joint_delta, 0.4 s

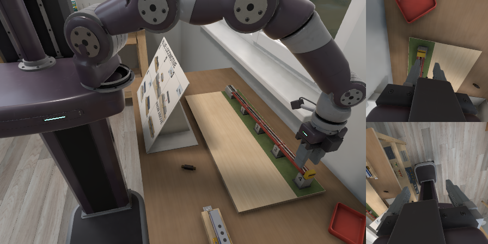R joints -23 2 8 115 0 55 23, 344 -66 384, 0 0 -100, 0 -100 0, 94. L joints 66 65 10 56 0 47 -67, 277 683 121, 1 2 -100, 0 -100 -2, 36. Torso joints 802. Base. Camera 575 257 576, -75 19 -64, 24 97 1

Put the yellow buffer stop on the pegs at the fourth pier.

R499500500500500500501500 L500241602770502401498557 B500500500
